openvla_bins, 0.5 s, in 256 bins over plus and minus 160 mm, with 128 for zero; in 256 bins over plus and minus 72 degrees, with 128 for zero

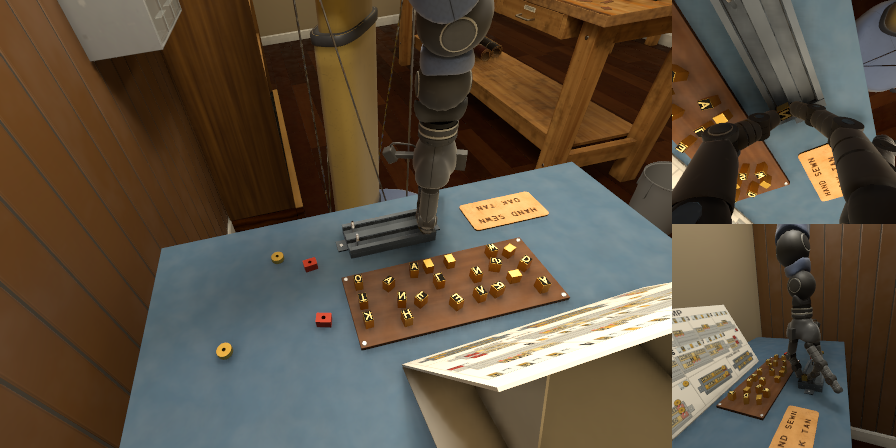R 177 -10 695, 10 73 68, 29 -67 68, 64, tips 0 -16 176, 15 16 179, -15 125 157. Base. Camera 528, -10 -73 -68

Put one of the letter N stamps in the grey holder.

128 128 128 128 128 128 136 128 110 130 128 146 132 128 128 128 128 128 128
